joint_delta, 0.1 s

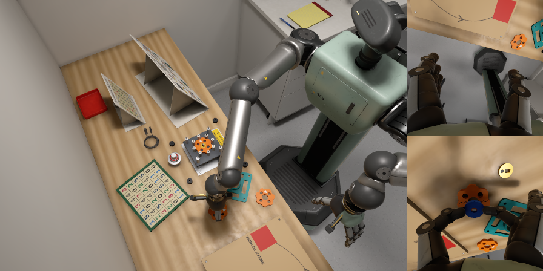R joints 100 -5 -127 51 -65 31 -89, 655 -28 44, -1 0 -100, -53 -85 1, 29, tips 0 -26 129, 23 96 135, 0 21 131, -23 95 136. L joints 151 47 -132 120 -78 36 -118, 440 283 276, 0 0 -100, 0 -100 0, 126, tips 0 76 145, 23 -74 147, 0 -74 147, -23 -74 147. Torso joints 697. Base. Camera 887 263 1222, -29 -43 -86, -80 60 -4

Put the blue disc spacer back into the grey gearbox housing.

R556553532585471493508485t500503499i500508494m500494498r500506495 L500500501501500500501500 B500500500
